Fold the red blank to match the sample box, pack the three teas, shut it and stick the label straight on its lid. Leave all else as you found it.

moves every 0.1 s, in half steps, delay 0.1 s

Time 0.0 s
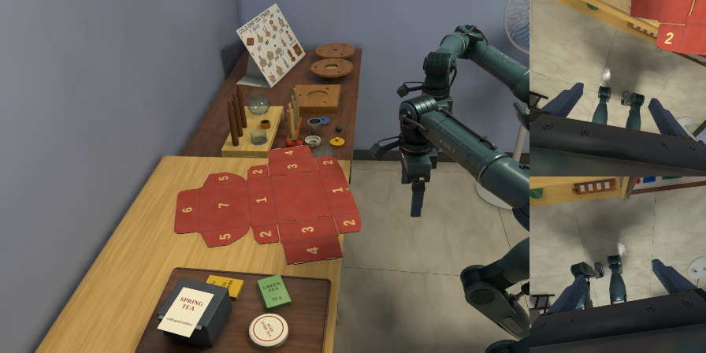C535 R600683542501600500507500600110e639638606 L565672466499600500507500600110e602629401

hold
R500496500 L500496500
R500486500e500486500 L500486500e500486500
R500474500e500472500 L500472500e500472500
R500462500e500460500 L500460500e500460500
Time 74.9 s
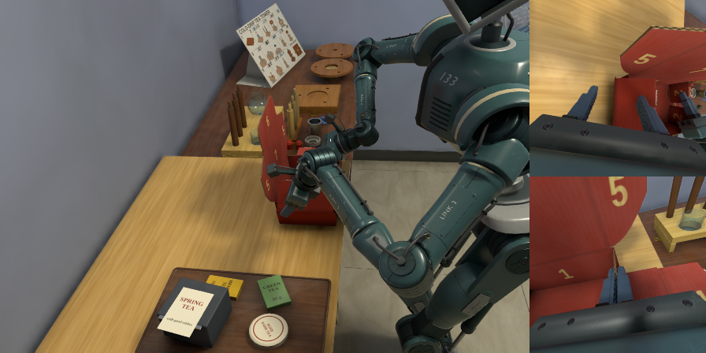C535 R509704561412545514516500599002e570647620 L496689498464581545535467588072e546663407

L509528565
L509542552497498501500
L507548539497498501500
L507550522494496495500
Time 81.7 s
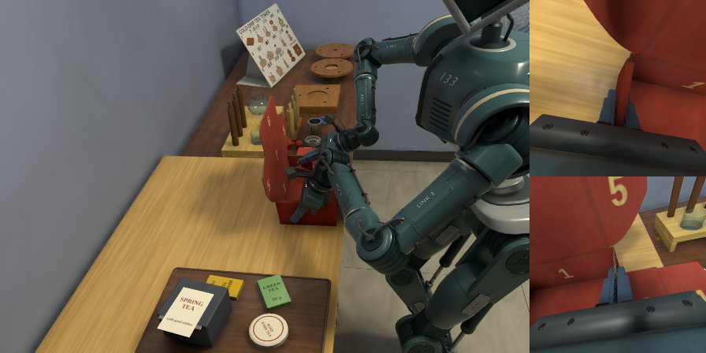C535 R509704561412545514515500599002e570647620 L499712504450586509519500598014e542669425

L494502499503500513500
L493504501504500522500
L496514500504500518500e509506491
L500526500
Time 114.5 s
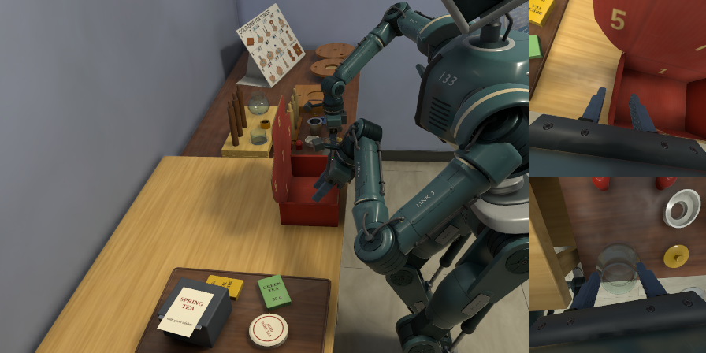C535 R539720605500600500505500600061e596625634 L514689501444582511519500598040e541666422

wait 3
R503498499
hold
R502498501
hold
hold
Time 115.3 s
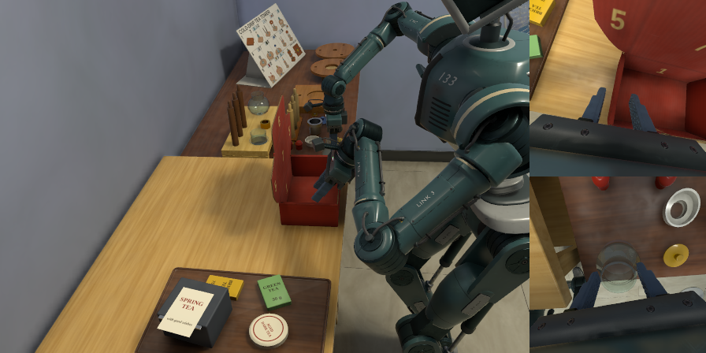C535 R540720605500600500505500600061e597625634 L514689501444582511519500598040e541666422

R500500500500500500497
hold
R500500500500500500497
hold
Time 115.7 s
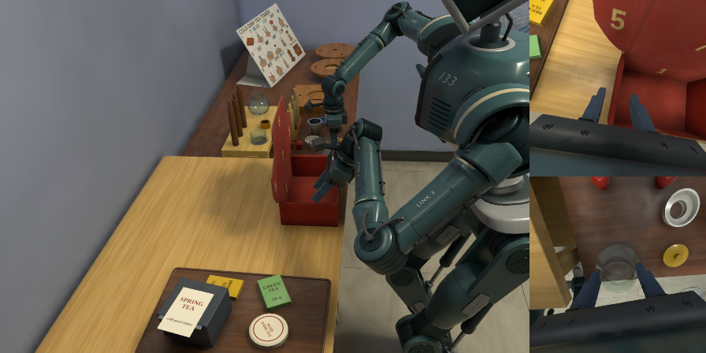C535 R540720605500600500505500600055e597625634 L514689501444582511519500598040e541666422

R500500500500500500497
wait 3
R496490500500506500500
R489482499500512500500
R471484499500520500500
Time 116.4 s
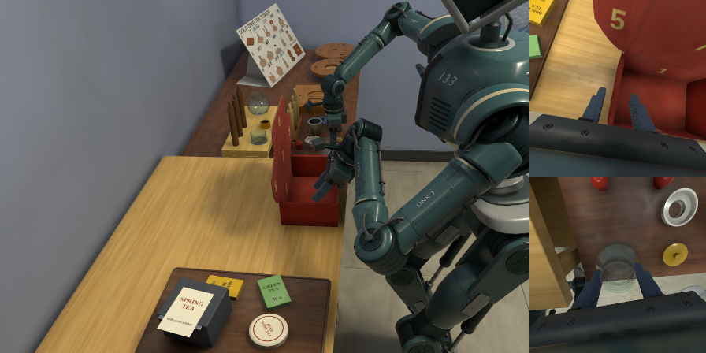C535 R539718605500600500510500600054e597625634 L514689501444582511519500598040e541666423

R458492499500526500500
R457502500500528500500
R466506500500524500500
R479510501500516500500
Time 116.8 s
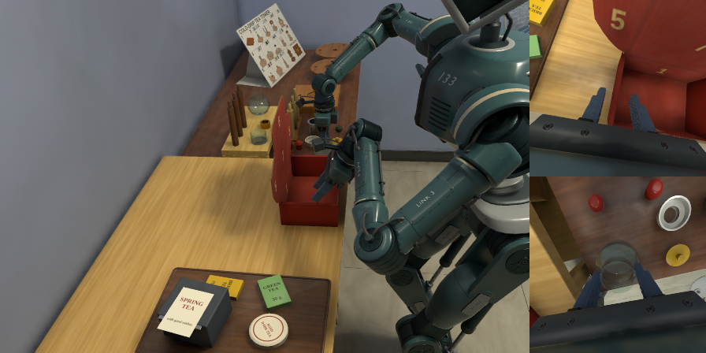C535 R530718605500600501528499596054e590625632 L514689501444582511518500598040e541666423

R493512501
R500510500500502500500
hold
hold
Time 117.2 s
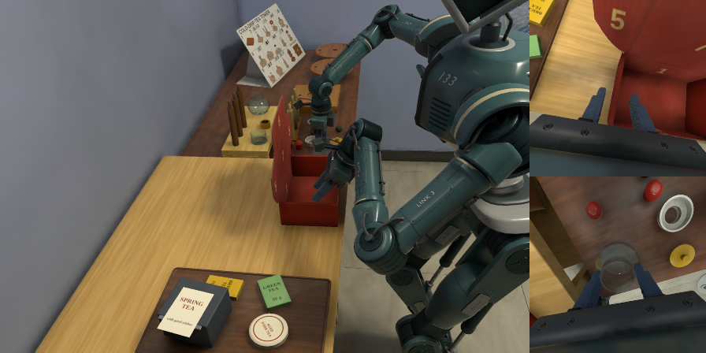C535 R530720605500600501531499595054e588626632 L514689501444582511519500598040e541666423

hold
R500500500500500500521
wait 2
R500496500
R502478501
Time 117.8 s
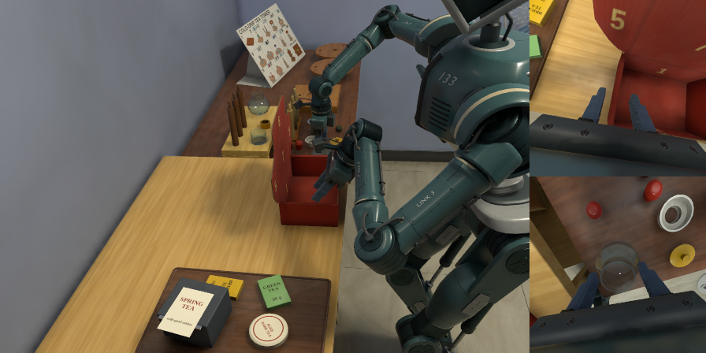C535 R530720605500600501531499595075e588626632 L514689501444582511519500598040e541666422

R502454501
R504430497
R508412493501498503500
R523408482503492511500
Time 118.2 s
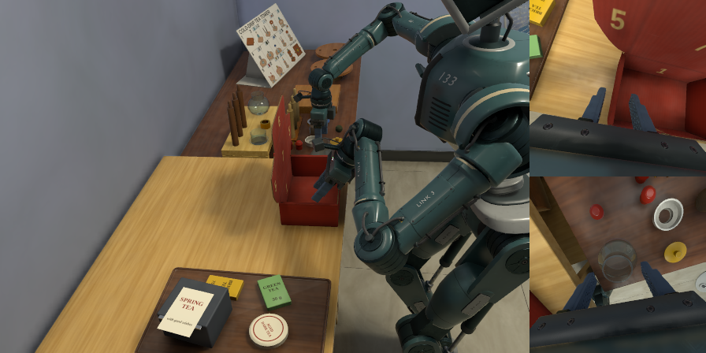C535 R530709604500600501531499595075e594623634 L514689501444582511519500598040e541666422

R540414471505486521500
R550422460507482526500
R550430460505482525500
R532456474503488515500
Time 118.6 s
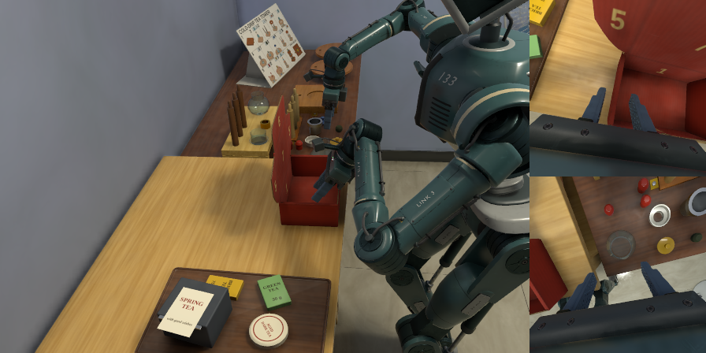C535 R537692599487599503523500597075e608623635 L514689501444582511519500598040e541666422

R512486490502496505500
hold
hold
L481500454494512486540
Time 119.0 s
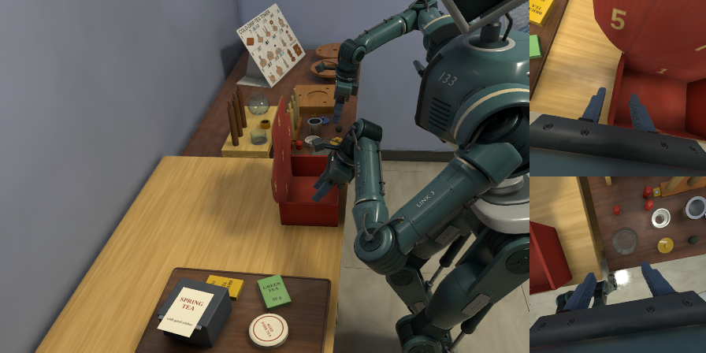C535 R541687596479598504518500598075e615623635 L514689501444582511518500598040e541666422

R500500500 L462502408489522469540
L451502382486526461540
L455500387486528461540
L455498387486528466540
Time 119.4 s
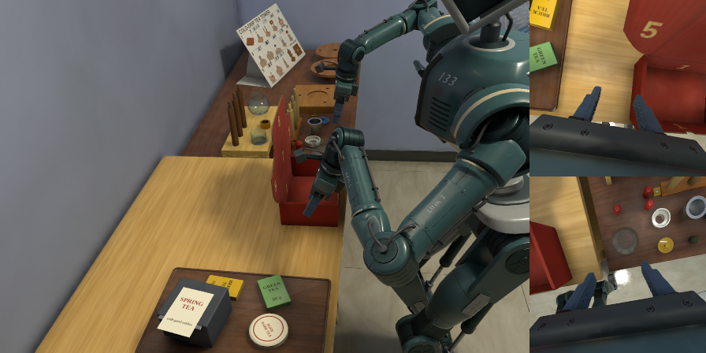C535 R541687595479598504518500598075e615623635 L508690485461592511531502595060e543660408

L456498385488528471540
L454498384491530478532
L454498384492532485500
L456498385495532493500
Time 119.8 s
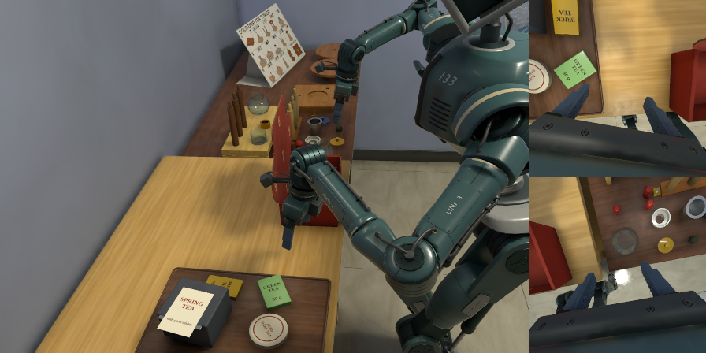C535 R541687596479598504518500598075e615623635 L497689458486599509553500585100e549649392

L454496384497532496500e529466457
L454496384498534499500
L454498384497534501500
L458512390499532502500
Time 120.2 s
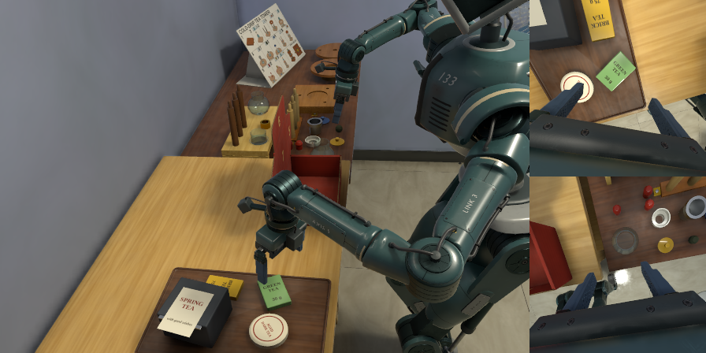C535 R541687596479598504518500598075e615623635 L487689433491599510571500570110e555643385

L463528402499528502500
L475558440500518500500
L490578477
L497560496497504501500
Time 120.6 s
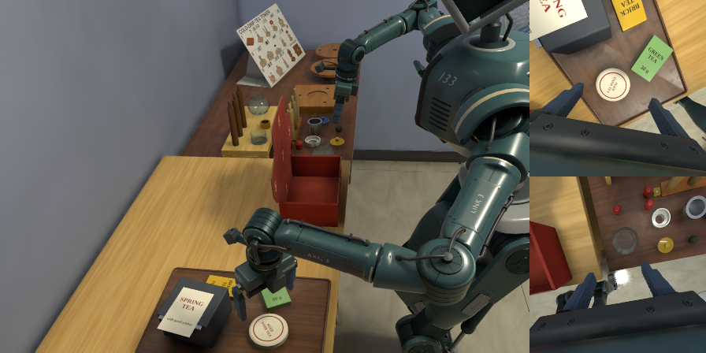C535 R541687595479598504518500598075e615623635 L480697416493599511582499557110e556645384

L500524500
L499502502499500502500
hold
L500504500
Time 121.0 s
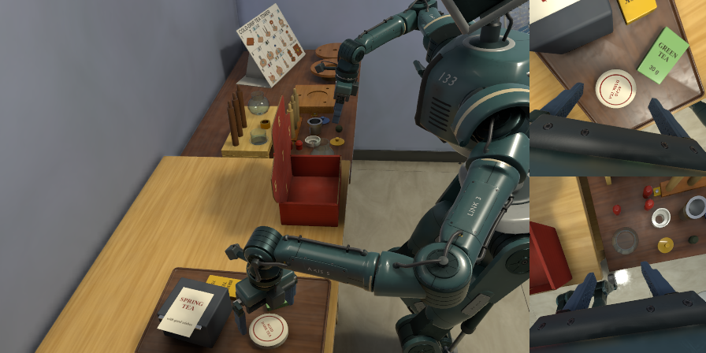C535 R541687596479598504518500598075e615623635 L480702416492599511582501557110e556646385

L503522495
L502542492
L499552493
L499552497
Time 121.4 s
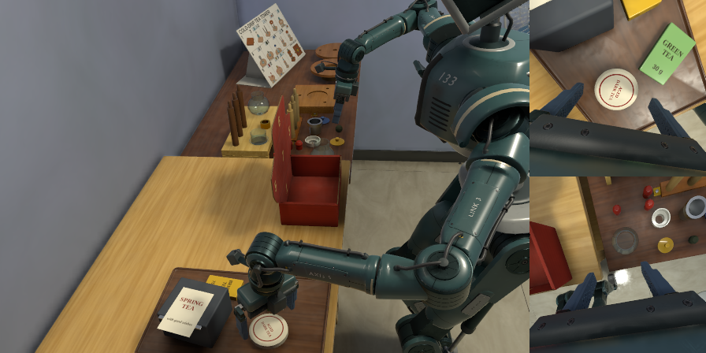C535 R541687596480598504518500598075e615623635 L480708415492599510582501557110e557649385

L500540500
L499526502
L500510500
L500506500500500500497
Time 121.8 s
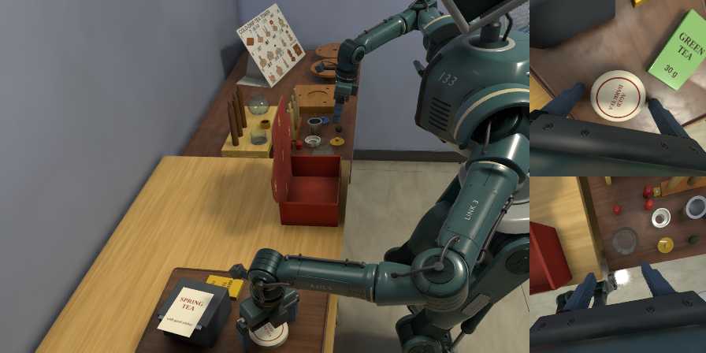C535 R541687596479598504518500598075e615623635 L480715415492599510582501557110e556651386

hold
L500506500500500500480
hold
hold
